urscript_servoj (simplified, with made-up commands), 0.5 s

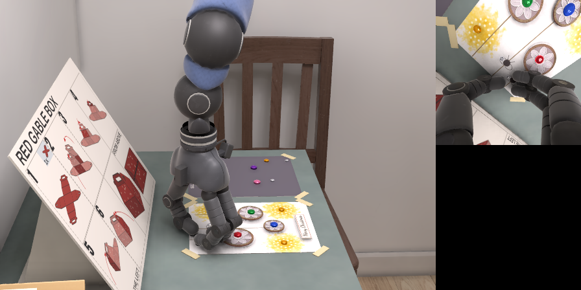R joints -53 135 17 105 -42 14 45, 707 -506 803, -1 0 -100, -8 100 0, 10, tips 0 -17 158, 15 16 160, -15 16 160. Torso joints 640. Base. Camera 1353 212 1426, -63 -66 -42, -73 69 1
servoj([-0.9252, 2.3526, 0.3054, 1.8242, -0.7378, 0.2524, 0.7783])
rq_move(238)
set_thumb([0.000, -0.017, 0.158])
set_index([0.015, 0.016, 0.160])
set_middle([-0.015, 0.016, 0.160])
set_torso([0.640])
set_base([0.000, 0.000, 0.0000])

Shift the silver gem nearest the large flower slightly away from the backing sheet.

servoj([-0.9279, 2.3528, 0.3055, 1.8234, -0.7366, 0.2511, 0.7787])
rq_move(254)
set_thumb([0.000, -0.012, 0.159])
set_index([0.015, 0.008, 0.160])
set_middle([-0.015, 0.008, 0.160])
